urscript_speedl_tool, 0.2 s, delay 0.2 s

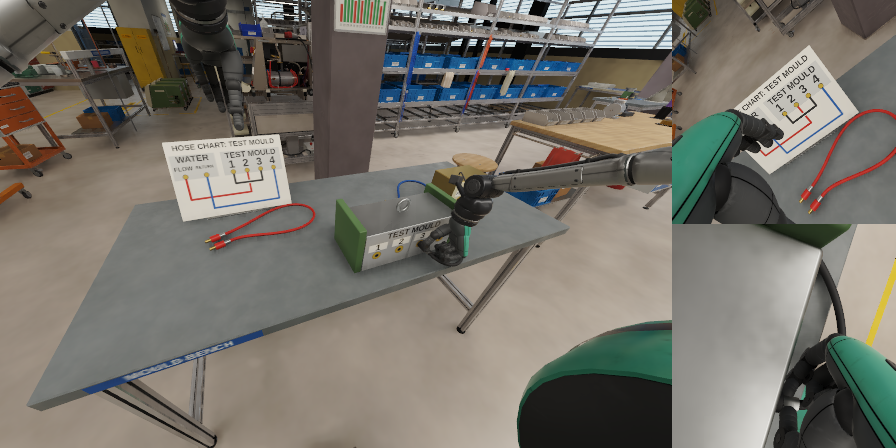R 258 430 432, -71 70 -2, 70 71 -2, 0, tips 12 36 105, 18 57 109, 6 46 63, -10 43 55, -22 42 51. L -175 102 443, 0 100 0, 35 0 -94, 96, tips 15 12 123, 21 -106 124, 4 -106 125, -13 -107 122, -28 -104 102. Base. Camera 1313, 2 62 79, 100 -4 0

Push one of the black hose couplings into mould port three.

speedl(in_tool([-0.027, 0.014, -0.006, 0.00, 0.00, 0.00]), a=5) # right
rq_move(255) # right
set_thumb([0.000, 0.000, 0.000]) # right
set_index([0.000, 0.000, 0.000]) # right
set_middle([0.000, 0.000, 0.000]) # right
set_ring([0.000, 0.000, 0.000]) # right
set_little([0.000, 0.000, 0.000]) # right
speedl(in_tool([0.000, 0.000, 0.000, 0.00, 0.00, 0.00]), a=5) # left
rq_move(0) # left
set_thumb([0.000, 0.000, 0.000]) # left
set_index([0.000, 0.000, 0.000]) # left
set_middle([0.000, 0.000, 0.000]) # left
set_ring([0.000, 0.000, 0.000]) # left
set_little([0.000, 0.000, 0.000]) # left
set_base([0.002, 0.000, 0.00])
